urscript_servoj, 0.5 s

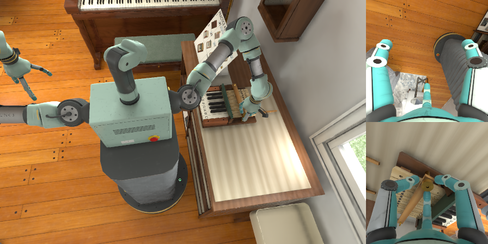R joints 118 41 106 121 73 58 -81, 88 -583 97, 0 0 -100, 5 100 0, 37, tips 0 -27 146, 23 14 147, -22 13 147. L joints 129 89 -100 123 -135 151 -75, 289 453 300, 0 0 -100, 64 -76 0, 142, tips 0 82 147, 71 -41 147, -71 -41 147. Torso joints 336. Base. Camera -415 -82 1082, 46 -13 -88, -18 -98 5
servoj([2.0619, 0.7105, 1.8571, 2.1198, 1.2760, 1.0084, -1.4130]) # right
rq_move(189) # right
set_thumb([0.000, -0.027, 0.146]) # right
set_index([0.023, 0.014, 0.147]) # right
set_middle([-0.022, 0.013, 0.147]) # right
servoj([2.2497, 1.5603, -1.7425, 2.1414, -2.3610, 2.6317, -1.3164]) # left
rq_move(0) # left
set_thumb([0.000, 0.082, 0.147]) # left
set_index([0.071, -0.041, 0.147]) # left
set_middle([-0.071, -0.041, 0.147]) # left
set_torso([0.336])
set_base([0.000, 0.000, 0.0000])

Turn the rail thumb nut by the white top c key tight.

servoj([2.2477, 0.7508, 1.8590, 2.1180, 1.2661, 0.7915, -2.5009]) # right
rq_move(219) # right
set_thumb([0.000, -0.016, 0.146]) # right
set_index([0.016, 0.009, 0.147]) # right
set_middle([-0.016, 0.010, 0.147]) # right
set_base([0.000, 0.000, -0.0004])
